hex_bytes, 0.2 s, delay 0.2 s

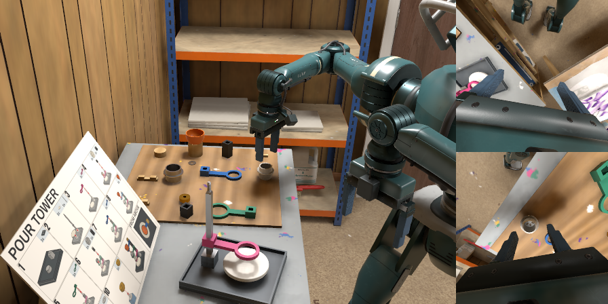R 118 657 1184, -1 100 0, -63 -1 -78, 60. L 279 556 726, 0 100 0, 60 0 -80, 110. Base. Camera 754, 1 49 87, 100 -1 0

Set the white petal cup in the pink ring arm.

800800800800800800754800800800800800800000800800800
